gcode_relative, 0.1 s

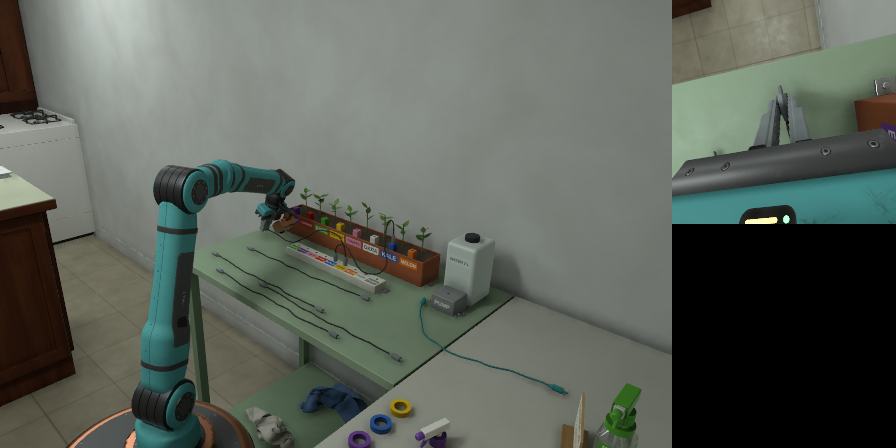R 653 435 38, -7 45 -89, 99 16 0, 12. Base. Camera -296 -1232 816, 57 73 -37, 79 -61 1

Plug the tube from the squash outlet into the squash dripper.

G91 G1 X4.9 Y-14.7 Z10.6 A-4.3 B-1.1 C3.7 S0.0
